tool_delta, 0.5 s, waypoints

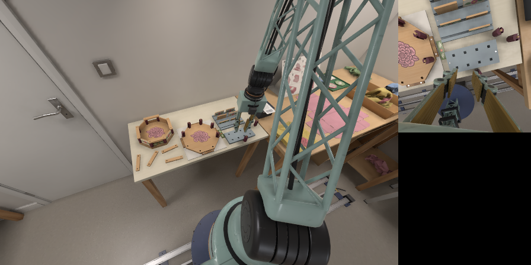R 256 674 582, -2 100 0, 100 2 -1, 42. Camera 807, 0 78 63, 100 0 0

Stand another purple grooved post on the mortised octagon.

R494550532498500484500
